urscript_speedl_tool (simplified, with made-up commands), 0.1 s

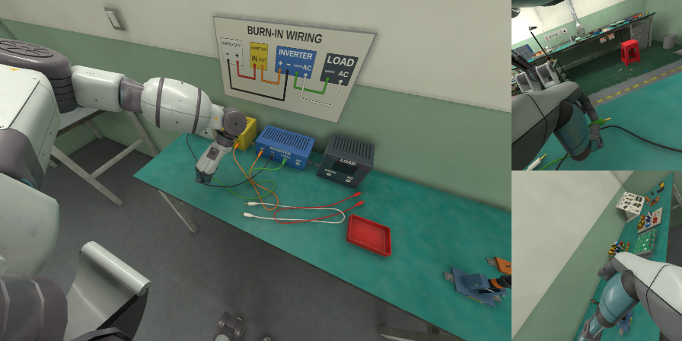R 590 321 -98, -2 19 98, 99 13 -1, 119, tips 21 -14 152, 30 130 154, 6 130 155. L -191 551 418, -21 97 9, 41 1 91, 0, tips 24 -45 132, 28 -70 135, 9 -56 79. Base. Head 26 51. Camera 623, 0 77 63, 100 0 0

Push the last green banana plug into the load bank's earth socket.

right: speedl(in_tool([0.000, 0.000, 0.000, 0.00, 0.00, 0.00]), a=5)
right: rq_move(0)
right: set_thumb([0.000, 0.000, 0.000])
right: set_index([0.000, 0.000, 0.000])
right: set_middle([0.000, 0.000, 0.000])
left: speedl(in_tool([0.000, 0.000, 0.000, 0.00, 0.00, 0.00]), a=5)
left: rq_move(255)
left: set_thumb([0.000, 0.000, 0.000])
left: set_index([0.000, 0.000, 0.000])
left: set_middle([0.000, 0.000, 0.000])
set_base([0.000, 0.000, 0.00])
set_head([0.00, 0.00])
